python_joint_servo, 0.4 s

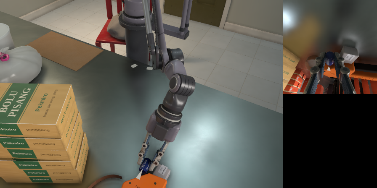R joints -43 59 134 -25 74 38, 534 366 42, 48 -10 -87, -11 98 -17, 21. Camera 801 506 600, -61 -37 -70, -52 86 0
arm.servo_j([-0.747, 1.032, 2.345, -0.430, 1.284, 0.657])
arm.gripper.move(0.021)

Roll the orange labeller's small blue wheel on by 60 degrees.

arm.servo_j([-0.797, 1.110, 2.289, -0.564, 1.401, 0.642])
arm.gripper.move(0.011)
